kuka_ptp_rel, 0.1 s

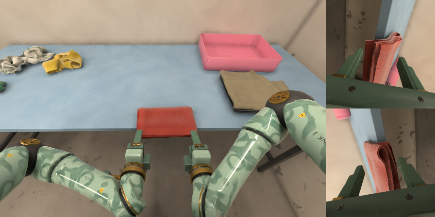R joints 87 14 -139 133 69 -165 118, 403 -109 28, 93 0 -37, -37 -2 -93, 64. L joints 61 26 -111 129 26 -141 65, 410 86 22, 93 1 -37, 37 -2 93, 65. Torso joints 258. Base. Head 0 50. Camera 177 0 488, 64 0 -77, 0 -100 0

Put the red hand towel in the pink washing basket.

R: PTP_REL {A1 0.15, A2 -0.66, A3 -1.04, A4 -0.93, A5 -1.26, A6 1.20, A7 0.44}
R: GRIP(74.5)
L: PTP_REL {A1 0.22, A2 -0.16, A3 -0.76, A4 -0.98, A5 -0.91, A6 0.73, A7 0.38}
L: GRIP(74.5)
